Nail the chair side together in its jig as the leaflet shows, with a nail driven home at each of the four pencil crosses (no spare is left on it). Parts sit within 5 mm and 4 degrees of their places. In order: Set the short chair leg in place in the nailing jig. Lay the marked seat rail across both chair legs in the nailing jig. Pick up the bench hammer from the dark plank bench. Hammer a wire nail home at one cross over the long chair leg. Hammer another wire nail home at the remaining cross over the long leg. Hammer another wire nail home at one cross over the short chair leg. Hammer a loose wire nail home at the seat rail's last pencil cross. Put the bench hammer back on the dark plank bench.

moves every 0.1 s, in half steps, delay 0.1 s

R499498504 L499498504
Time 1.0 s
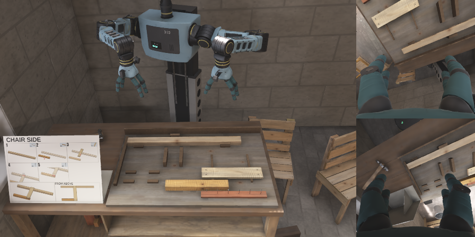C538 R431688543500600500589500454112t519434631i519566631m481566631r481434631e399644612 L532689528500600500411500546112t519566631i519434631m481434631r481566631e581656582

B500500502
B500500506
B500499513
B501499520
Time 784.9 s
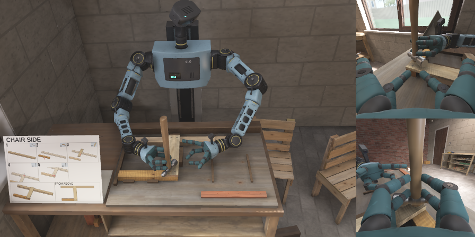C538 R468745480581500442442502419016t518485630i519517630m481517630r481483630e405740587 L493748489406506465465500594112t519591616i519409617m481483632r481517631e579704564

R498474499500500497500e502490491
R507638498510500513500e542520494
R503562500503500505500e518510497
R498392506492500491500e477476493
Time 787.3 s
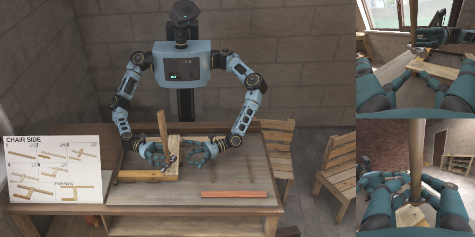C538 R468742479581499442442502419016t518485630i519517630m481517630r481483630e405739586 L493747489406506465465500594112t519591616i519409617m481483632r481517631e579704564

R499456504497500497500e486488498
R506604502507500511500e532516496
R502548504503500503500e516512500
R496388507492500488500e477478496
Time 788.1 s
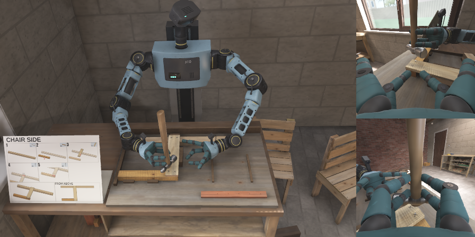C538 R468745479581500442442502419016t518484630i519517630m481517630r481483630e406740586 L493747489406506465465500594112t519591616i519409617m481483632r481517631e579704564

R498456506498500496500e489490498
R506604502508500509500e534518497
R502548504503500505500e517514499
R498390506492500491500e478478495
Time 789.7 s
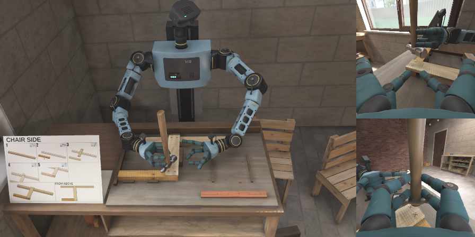C538 R468742479581499442442502419016t518484630i519517630m481517630r481483630e405739586 L493747489406506465465500594112t519591616i519409617m481483632r481517631e579704564

R497384510494500492500e466472497
R502502510503500503500e496496499
R505588507506500508500e521520503
R503586503
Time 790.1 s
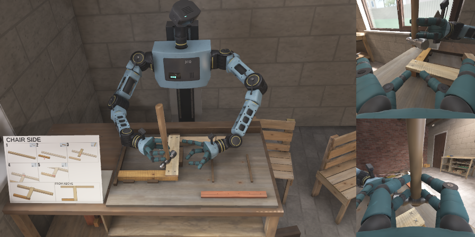C538 R468733480581497442442502419016t518484630i519517630m481517630r481483630e402737586 L493747489406506465465500594112t519591616i519409617m481483632r481517631e579704564

R500550503
R500526506
R499510504
R502502504502500501500
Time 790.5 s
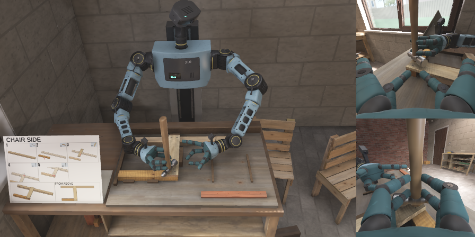C538 R468745480581499442442502419016t518484630i519517630m481517630r481483630e406741587 L493748489406506465465500594112t519591616i519409617m481483632r481517631e579704564

hold
hold
hold
R494410500495500490500
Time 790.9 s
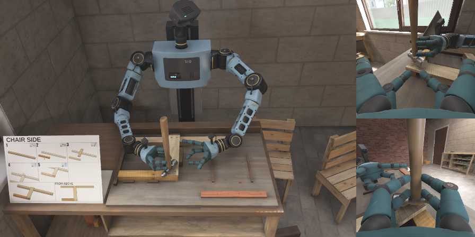C538 R468745480581500442442502419016t518484630i519517630m481517630r481483630e406740587 L493748489406506465465500594112t519591616i519409617m481483632r481517631e579704564

R492356501493500484500
R497474497501500496500e501490490
R506636500511498512500e543520492
R503560500505500504500e518510497
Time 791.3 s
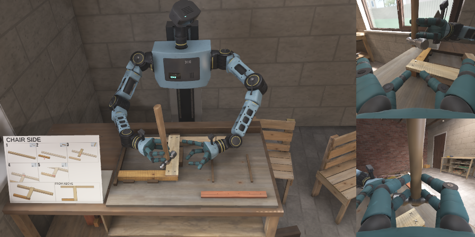C538 R468732480581495442442504419016t518485630i519517630m481517630r481483630e403738586 L493748489406506465465500594112t519591616i519409617m481483632r481517631e579704564

R498394506493500489500e477476496
R499456504497500497500e489490498
R505604504507500511500e534518497
R502548504503500503500e517512499
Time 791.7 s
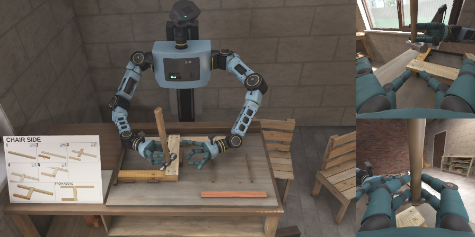C538 R468734479581496442442504419016t518485630i519517630m481517630r481483630e403737586 L493748489406506465465500594112t519591616i519409617m481483632r481517631e579704564

R496390507493500489500e477478496
R499456504498500496500e489492498
R505604504507500511500e535518496
R502548504502500504500e517510499
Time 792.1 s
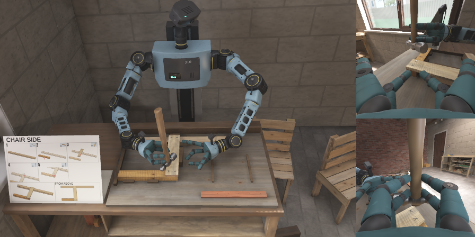C538 R468734479581496442442504419016t518485630i519517630m481517630r481483630e403737586 L493748489406506465465500594112t519591616i519409617m481483632r481517631e579704564

R496388507493500489500e477476496
R499456504498500496500e489492498
R506604502508500509500e535518496
R502548504502500504500e517512499
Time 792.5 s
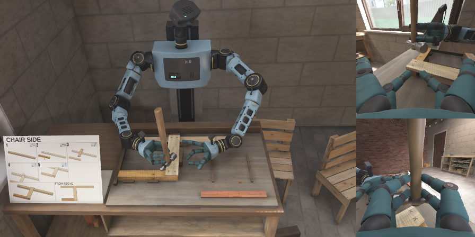C538 R468734479581496442442504419016t518485630i519517630m481517630r481483630e403737586 L493748489406506465465500594112t519591616i519409617m481483632r481517631e579704564

R496390507492500491500e477478496
R499456504497500497500e489492498
R506604502508500509500e534516495
R502548504503500503500e517512499
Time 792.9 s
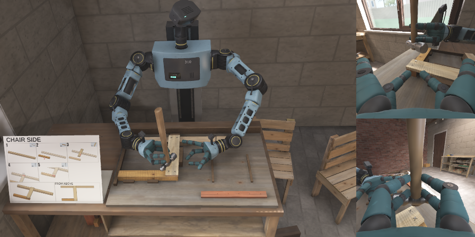C538 R468734479581496442442504419016t518485630i519517630m481517630r481483630e403738586 L493748489406506465465500594112t519591616i519409617m481483632r481517631e579704564

R496390507492500488500e477478496
R498456506497500497500e489492498
R506604502507498511500e535516496
R502548504505500504500e517512499
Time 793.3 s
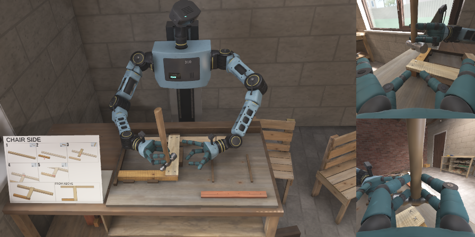C538 R468734479581495442442504419016t518485630i519517630m481517630r481483630e403738586 L493748489406506465465500594112t519591616i519409617m481483632r481517631e579704564

R498390506493500489500e477478496
R499456504498500496500e489490498
R505604504507500511500e534518497
R502548504503500503500e517512499
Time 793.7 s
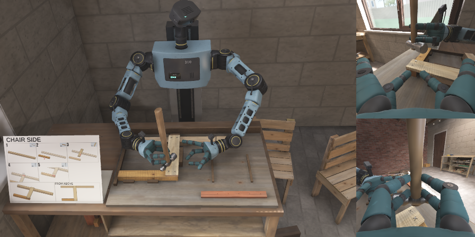C538 R468738479581497442442504419016t518484630i519517630m481517630r481483630e405739586 L493748489406506465465500594112t519591616i519409617m481483632r481517631e579704564

R496388507492500488500e477478496
R499456504498500496500e489490498
R506604502507500511500e535516496
R502548504503500505500e517512499
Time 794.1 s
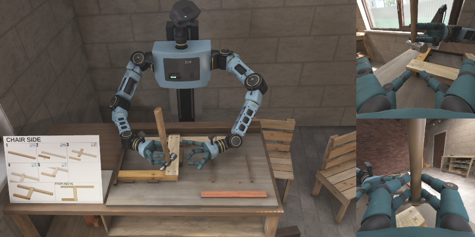C538 R468734479581495442442504419016t518485630i519517630m481517630r481483630e403738586 L493748489406506465465500594112t519591616i519409617m481483632r481517631e579704564

R496390507493500489500e477478496
R498456506498500496500e489492498
R505604504508498509500e535516496
R503548503502500504500e517510499
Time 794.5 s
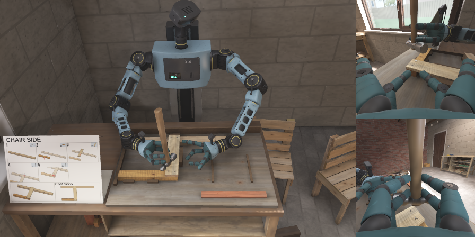C538 R468734479581496441442504419016t518485630i519517630m481517630r481483630e403738586 L493748489406506465465500594112t519591616i519409617m481483632r481517631e579704564

R498390506491500489500e478478495
R499456504497500497500e489492498
R505604504508500509500e534518497
R502548504505500504500e516510500
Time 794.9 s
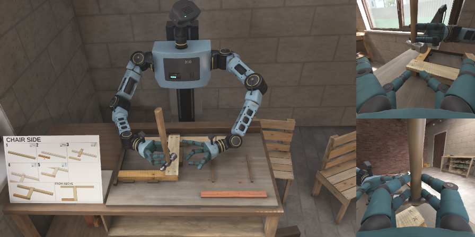C538 R468734479581495442442504419016t518485630i519517630m481517630r481483630e403738586 L493748489406506465465500594112t519591616i519409617m481483632r481517631e579704564

R496390507493500489500e477478496
R499456504497500497500e489492498
R506604502507498511500e535516496
R502548504503500503500e517512499
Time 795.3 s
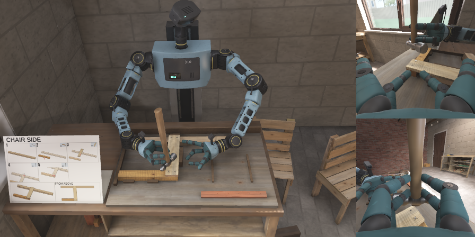C538 R468734479581496441442504419016t518485630i519517630m481517630r481483630e403738586 L493748489406506465465500594112t519591616i519409617m481483632r481517631e579704564

R496388507492500488500e477478496
R499456504498500496500e490492499
R506604502507500511500e535516496
R503548505505500504500e516512500
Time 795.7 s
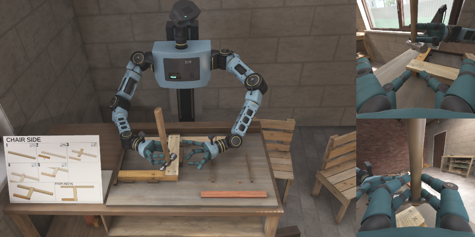C538 R468738479581497442442504419016t518484630i519517630m481517630r481483630e406739586 L493748489406506465465500594112t519591616i519409617m481483632r481517631e579704564

R496378507492500488500e473474495
R497386510494500492500
R502500510502498504500
R505586507
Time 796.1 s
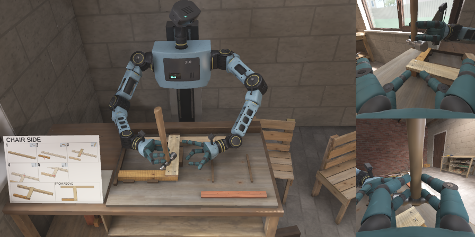C538 R468731480581495442442504419016t518484630i519517630m481517630r481483630e402737586 L493748489406506465465500594112t519591616i519409617m481483632r481517631e579704564

R505584504503500505500
R502550504
R499526504
R500510506
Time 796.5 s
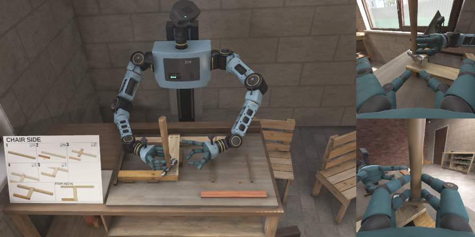C538 R468744480581499442442504419016t518484630i519517630m481517630r481483630e406741587 L493748489406506465465500594112t519591616i519409617m481483632r481517631e579704564

R500502503
hold
hold
hold
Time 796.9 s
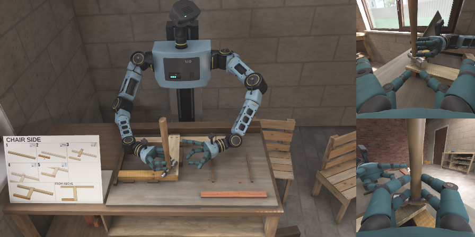C538 R468746480581499442442504419016t518484630i519517630m481517630r481483630e407741587 L493748489406506465465500594112t519591616i519409617m481483632r481517631e579704564

R496410502497500492500e478476492
R493356502493500486500e468462488
R498474499500500497500e499488492
R506636500510500513500e545522494
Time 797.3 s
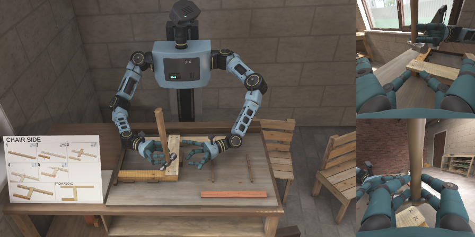C538 R467731479581494442442504419016t518485630i519517630m481517630r481483630e403738586 L493748489406506465465500594112t519591616i519409617m481483632r481517631e579704564

R504562501503500505500e520514498
R498394506492500491500e477478496
R499456504497500497500e489492498
R505602504508500509500e535518496
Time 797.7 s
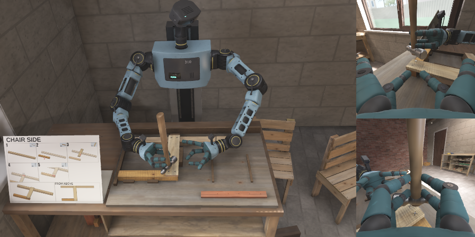C538 R468734479581496441442504419016t518485630i519517630m481517630r481483630e405739586 L493748488406506465465500594112t519591616i519409617m481483632r481517631e579704564

R503548505503498503500e517512499
R496390507492500488500e477478496
R499456504497500497500e489492498
R506602502507500511500e535516496
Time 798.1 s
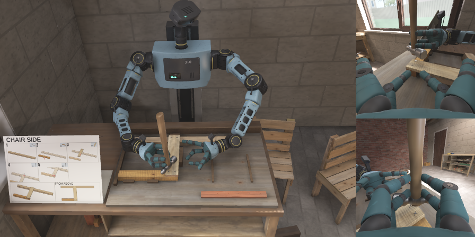C538 R468734479581496442442504419016t518485630i519517630m481517630r481483630e403738586 L493748489406506465465500594112t519591616i519409617m481483632r481517631e579704564

R503548505503500503500e517512499
R496390507492500488500e477478496
R499456504498500496500e489492498
R506602502507498511500e535516496
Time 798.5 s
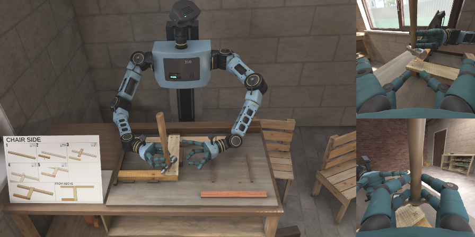C538 R468734479581495441442504419016t518485630i519517630m481517630r481483630e403738586 L493748489406506465465500594112t519591616i519409617m481483632r481517631e579704564

R502548504505500504500e517510499
R496390507493500489500e477478496
R499456504498500496500e490492499
R505604504507500511500e534518495
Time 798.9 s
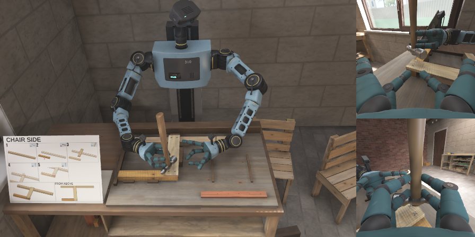C538 R468734479581496442442505419016t518485630i519517630m481517630r481483630e404738586 L493748489406506465465500594112t519591616i519409617m481483632r481517631e579704564

R503548505502500504500e517512499
R496390507492500488500e477478496
R499456504498500496500e489490498
R506604502508500509500e534516495
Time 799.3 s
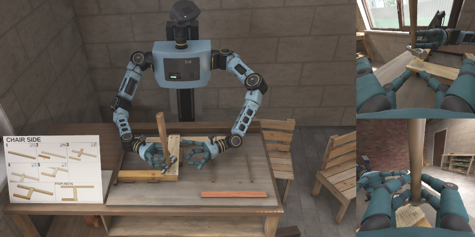C538 R468734479581495442442504419016t518485630i519517630m481517630r481483630e405739586 L493748489406506465465500594112t519591616i519409617m481483632r481517631e579704564

R505548504503500505500e517510499
R496390507492500491500e477478496
R498456506497500497500e490494499
R505604504508498509500e535516496
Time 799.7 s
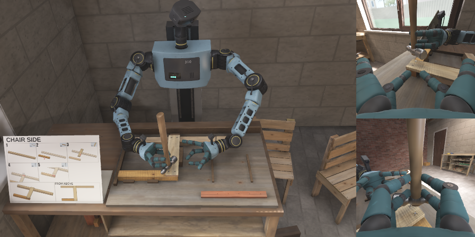C538 R468734479581495441442504419016t518485630i519517630m481517630r481483630e405739586 L493748488406506465465500594112t519591616i519409617m481483632r481517631e579704564

R503548503503498503500e517510499
R498388506492500488500e475476495
R499456504497500497500
R505604504507500511500
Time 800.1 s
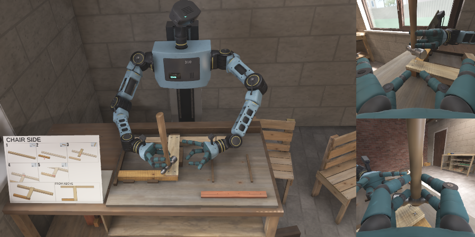C538 R468734479581495442442504419016t518485630i519517630m481517630r481483630e405739586 L493748488406506465465500594112t519591616i519409617m481483632r481517631e579704564

R502550504505500504500
R496390507493500489500e477478496
R499456504498500496500e486488498
R505602504507500511500e531514495
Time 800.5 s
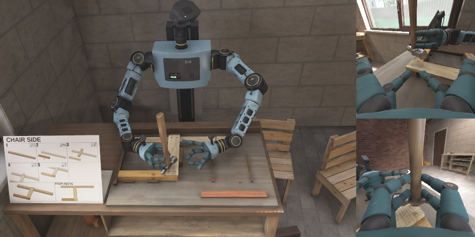C538 R468734479581495442442504419016t518485630i519517630m481517630r481483630e405739586 L493748489406506465465500594112t519591616i519409617m481483632r481517631e579704564

R503548505502500504500e516512500
R496390507492500488500e477478496
R499456504498500496500e490490497
R506604502508498509500e535514496
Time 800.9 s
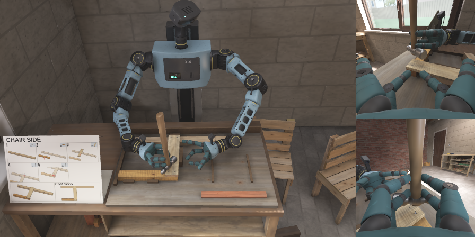C538 R467734479581495441442504419016t518485630i519517630m481517630r481483630e404738586 L493748489406506465465500594112t519591616i519409617m481483632r481517631e579704564

R505548504503498505500e517510499
R496390507491500489500e475478495
R499456504497500497500
R505604504508500509500
